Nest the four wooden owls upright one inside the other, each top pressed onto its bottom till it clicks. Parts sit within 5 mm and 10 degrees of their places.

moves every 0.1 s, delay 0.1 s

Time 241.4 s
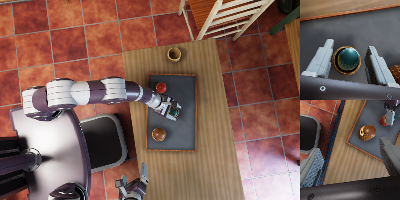C583 R494779217503582558578462550094e459672187 L542834277563573472459500409054e477729290

hold
hold
L498493501500499500500
L496487504500498500524
L491487514500497500500
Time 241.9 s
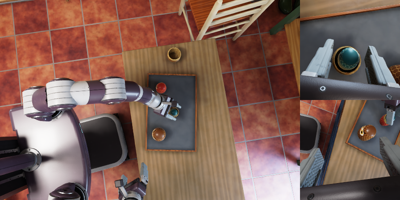C583 R494779217503582558578462550094e459672187 L542833277563573473460500408054e476728290

L484490525500495500500
L479493534500492499500
L475496541500491499500
L475498543500490499500
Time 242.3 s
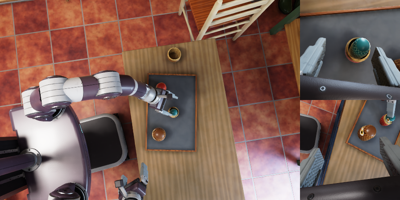C583 R494779217502582558578462550094e459672187 L536828287565573478468500405078e472722295

L476498541500490500500
L479499534500492500500
L483499527500494500500
L488499520500496500500
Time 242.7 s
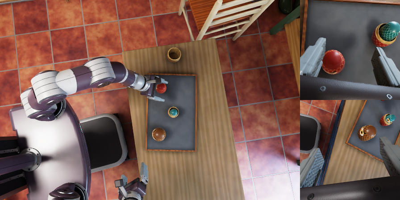C583 R494779217503582558578462550094e459672187 L526828304568572487481500402078e466720305

L492499512500497500500
L496499505
hold
hold
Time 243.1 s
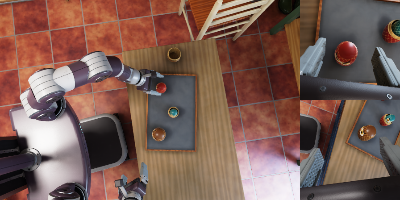C583 R494779217503582558578462550094e459672187 L523828310569572490485500401078e464720309

L504506499
L509515499
L511524499
L510529498
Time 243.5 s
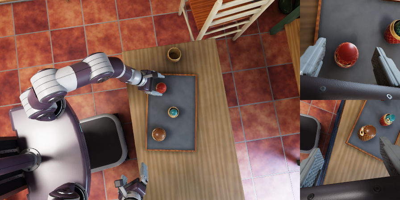C583 R494779217503582558578462550094e459672187 L525831310569572490485500401078e466723309

L505524499
L500516500
L498507500
L498502499
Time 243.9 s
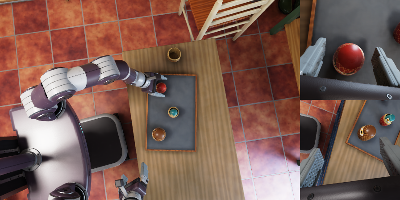C583 R494779217503582558578462550094e459672187 L528842310569572490485500401078e469734309

hold
L499499500500500500460
L499499500500500500460
L500499500500500500460
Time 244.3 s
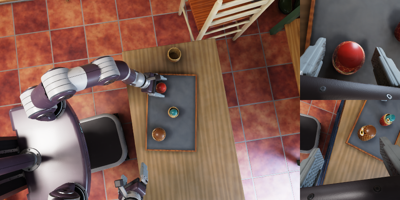C583 R494779217503582558578462550094e459672187 L528842310569572490485500401076e469734309

L499499500501500500460
L499499500501500500490
L499499499500500500490
L499499499500500500490
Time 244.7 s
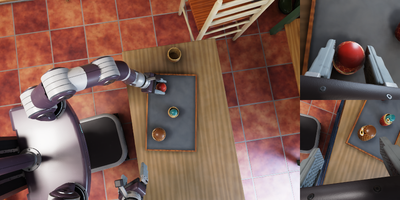C583 R494779217503582558578462550094e459672187 L528842310568572490485500401049e469734309

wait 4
L499494500
L500487499
L500478496500501500500
L501470492500503499500
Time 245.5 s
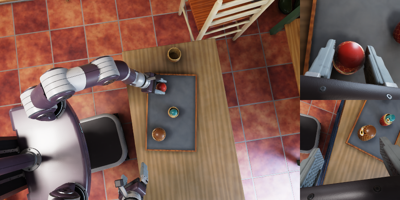C583 R494779217503582558578462550094e459672187 L528840310568572490485501401049e469732308

L503466483499506500500
L505466474499509500500
L507472468500511500500
L507478466500511500500
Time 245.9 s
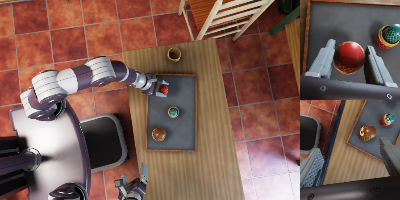C583 R494779217503582558578462550094e459672187 L529826303568572485478500403049e467719304

L506484470500510500500
L504488476499509500500
L502492483499506500500
L501495489500504500500
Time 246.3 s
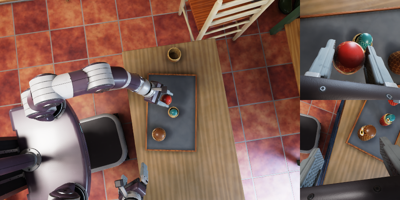C583 R494779217502582558578462550094e459672187 L532819290565572475463500407049e468713298

hold
hold
L499499500
hold
L500499499
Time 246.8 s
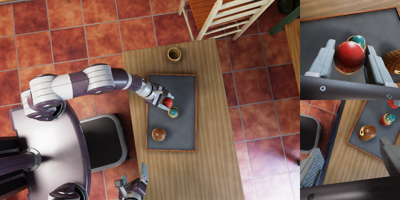C583 R494779217503582558578462550094e459672187 L533817287564572473460500408049e468713297

L503499495
L508499490
L514500484
L519501479
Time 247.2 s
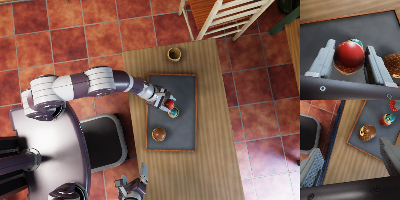C583 R494779217503582558578462550094e459672187 L536818284563572473460500408049e469713295

L516507482
L510515488
L504518494
L500518499
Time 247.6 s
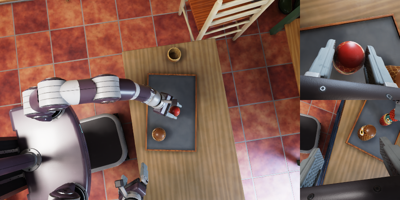C583 R494779217503582558578462550094e459672187 L542823277563572473460500408049e473718290

L498517501
L498515501
L499511500
L499508500
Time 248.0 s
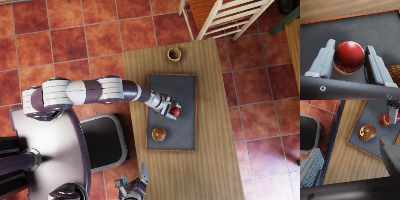C583 R494779217503582558578462550094e459672187 L542830277563572473460500408049e475725290

L499508500
L499507500
L498510501500500500500
L498512501
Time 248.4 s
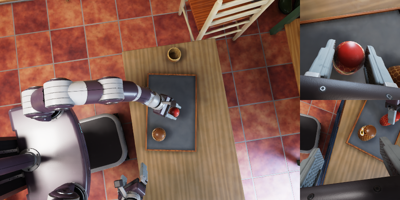C583 R493779217503582558578462550094e459672187 L542832277565571472460501408049e475728290

L498512501
hold
hold
L498505502
L498498506501498502500
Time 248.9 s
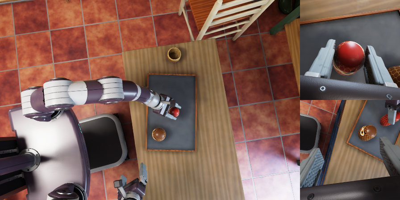C583 R493779216503582558578462550094e460672187 L542832277565570471460500408048e476729291

L499490519501495502500
L499482533501491500500
L496479543500488500500
L496480549500486500500
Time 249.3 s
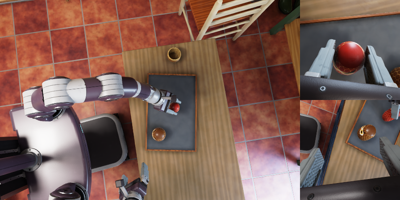C583 R494779217502582558578462550094e459672187 L542828285566572477467500406048e474724294

L497482551500485500500
L498483552501484500500
L499483551501485500500
L498484548500486500500
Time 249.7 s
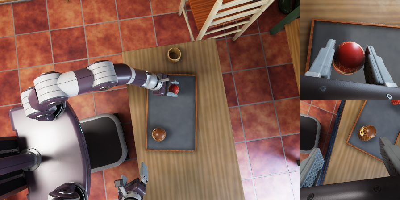C583 R494779217503582558578462550094e459672187 L541820307569572492488500401048e469718302

L497486541500488500500
L497488533501490500500
L498491523500493500500
L499494514500495500500
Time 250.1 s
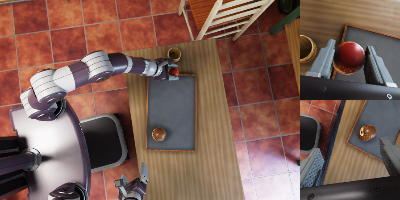C583 R494779217503582558578462550094e459672187 L541815325569572504506500400048e466715308

L499497507
hold
hold
hold
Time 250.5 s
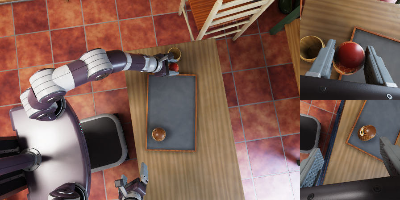C583 R494779217503582558578462550094e459672187 L541814329569572508511500401048e465714309

L500498506
L502499514
L504499525
L505499535
L505499539
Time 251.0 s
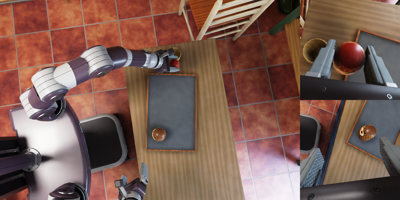C583 R494779217503582558578462550094e459672187 L542814335569572507510500401048e466715313

L505501537
L504508528
L502516517
L500521508
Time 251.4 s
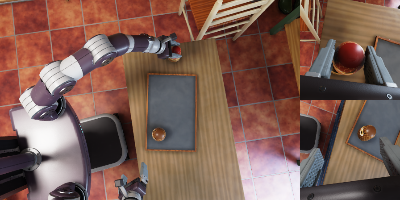C583 R494779217503582558578462550094e459672187 L545816351569572507510500401048e468720323

L499523501
L499524498
L499523498
L499518499
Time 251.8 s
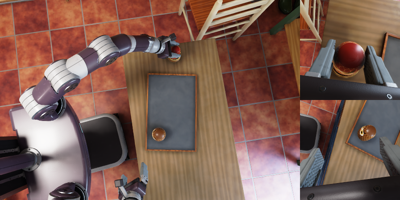C583 R494779217503582558578462550094e459672187 L545826353569572507510500401048e469730325

L499513499
L499506499
L499502499500500500522
hold
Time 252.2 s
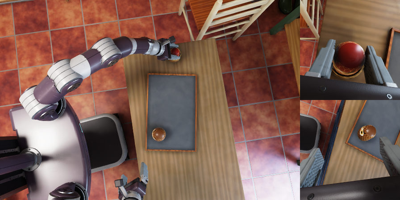C583 R494779217503582558578462550094e459672187 L545833353569572507511500401048e470736325

hold
hold
hold
hold
L499492499
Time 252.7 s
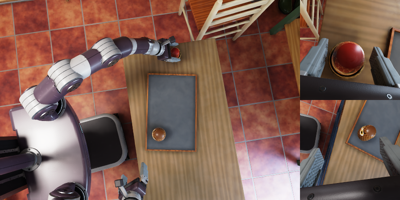C583 R494779217503582558578462550094e459672187 L545833353569572507511500401070e470736325

L499484497500501500524
L497475491500502500500
L495469484500503500500
L492473471500506500500
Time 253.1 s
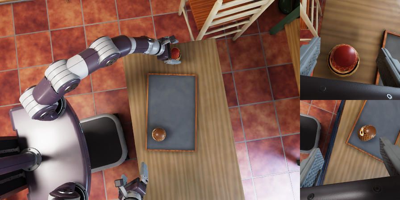C583 R494779217502582558578462550094e459672187 L545825350569572506509500400094e469730324

L490482458500509500500
L488492451500511500500
L487500448500511500500e500489483
L487503447500512500500e502492482
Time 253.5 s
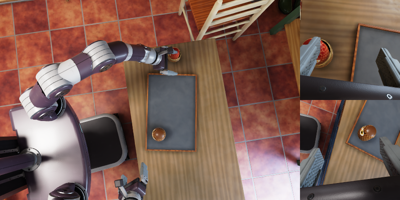C583 R494779217502582558578462550094e459672187 L540819332570572497495501400094e467719317

L486503447499512500500e501495482
L486503447499512500500e500496480
L486502447500512500500e501497480
L485502447500512500500e502497479
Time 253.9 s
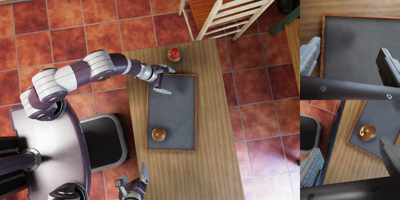C583 R494779217502582558578462550094e460672187 L535820310568572485478501402094e467716309

L486503448499511500500e502498479
L486503448499511500500e502500478
L485503448499512500500e502500477
L486502447499512500500e502500476
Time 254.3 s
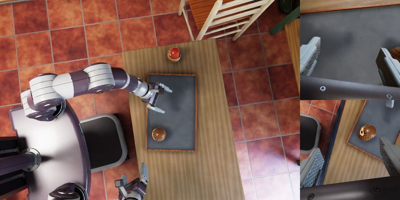C583 R494779217502582558578462550094e460672187 L529821287565572474462501407094e468715298

L485502448500512501500e502501474
L486502450500512500500e501501475
L486502453499511500500e501503476
L488502460499509500500e500502479
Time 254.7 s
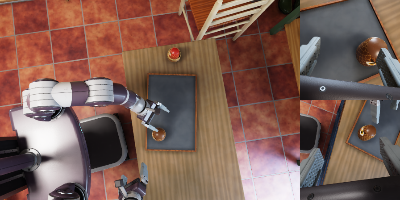C583 R494779217503582558578462550094e460672187 L523823265559572464447501415094e468715287

L490501469500507500500e500502483
L493501478500505500500e500502488
L495500486499503500500e501502493
L496500493499502500500
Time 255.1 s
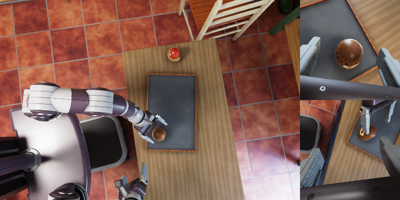C583 R494779217503582558578462550094e459672187 L519823252556572459439501420094e468715279

L498499499
hold
hold
hold
hold
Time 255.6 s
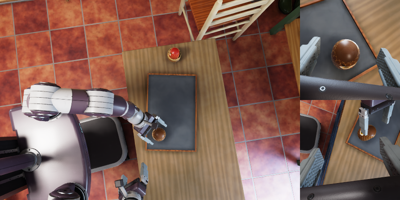C583 R494779217503582558578462550094e460672187 L519823252555572457439500421094e468715278

L502505498
L505512496
L507521495
L507527495
L505528497
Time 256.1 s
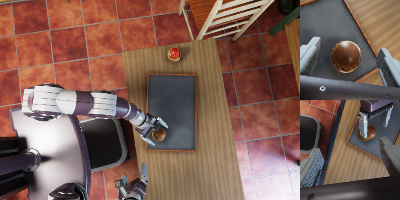C583 R494779217503582558578462550094e460672187 L521829250555572457439500421094e471721277

L502525499
L500519500
L499513500
hold
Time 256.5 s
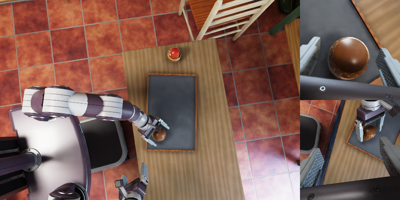C583 R494779217503582558578462550094e459672187 L523840249555572457438500421094e474732276

L499501501
L498500501
L498499500500500500460
L499499500500500500460
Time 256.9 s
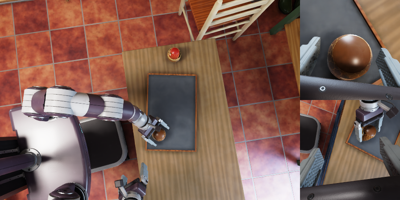C583 R494779217503582558578462550094e460672187 L523842249555572457439500421094e474733276

L499499501500500500460
L499499501500500500490
L499499500500500500490
L499499500500500500490
hold
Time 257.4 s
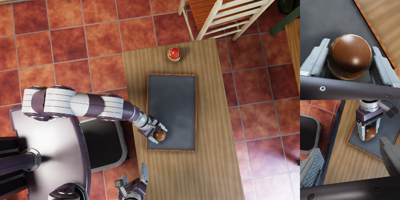C583 R494779217503582558578462550094e460672187 L523842249555572457439500421064e474733276

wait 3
L500493502
L501486505500499500500
L503482517500495500500
L505481530500492500500
L509482541500489500500
